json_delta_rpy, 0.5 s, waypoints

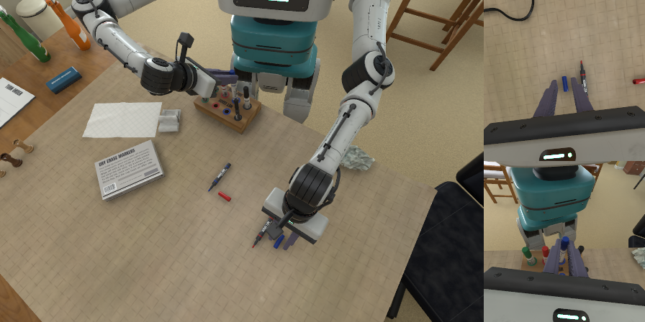R 297 -85 1030, -67 40 -62, 52 86 0, 16. L 708 141 921, 25 -10 -96, -36 -93 1, 32. Camera 815 112 1598, -41 -16 -90, -23 97 -7

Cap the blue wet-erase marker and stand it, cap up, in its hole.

{"right": {"position": {"x": -0.1, "y": 1.4, "z": -15.9}, "grip": 0.00}, "left": {"position": {"x": 0.2, "y": -0.5, "z": -34.1}}}
